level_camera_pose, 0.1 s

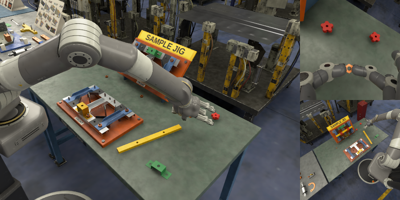R 199 718 845, 32 81 49, 93 -17 -32, 9, tips 0 -19 158, 30 97 175, 0 14 161, -30 95 176. Base. Camera 812, 1 60 80, 100 -1 0
R550679461532581549593483468009t500500500i500500500m500500500r500500500 B500500500

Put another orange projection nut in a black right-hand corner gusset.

R536678465512581557599485500000t500507496i500497501m500489494
